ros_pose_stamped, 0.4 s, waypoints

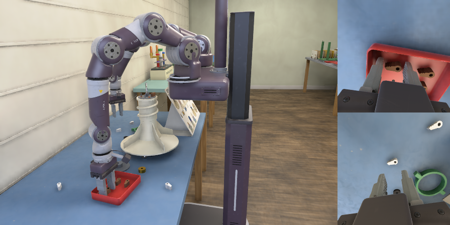R 547 -158 109, 0 0 -100, -66 -76 -1, 32. L 296 435 19, -1 0 -100, -10 -99 0, 42. Base. Camera -159 1135 548, 28 -92 -29, -96 -28 -4
right_pose: {position: {x: 0.5469, y: -0.1575, z: 0.1086}, orientation: {x: -0.937, y: 0.350, z: -0.002, w: 0.002}}
right_gripper: {position: 0.0320}
left_pose: {position: {x: 0.2960, y: 0.4349, z: 0.0195}, orientation: {x: 0.999, y: -0.052, z: -0.003, w: 0.002}}
left_gripper: {position: 0.0418}
base: {forward: 0.0000, left: 0.0000, turn_left: 0.000}

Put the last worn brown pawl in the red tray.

right_pose: {position: {x: 0.5467, y: -0.1577, z: 0.1088}, orientation: {x: -0.937, y: 0.350, z: -0.002, w: 0.002}}
left_pose: {position: {x: 0.2965, y: 0.4352, z: 0.0367}, orientation: {x: 0.999, y: -0.051, z: -0.003, w: 0.002}}
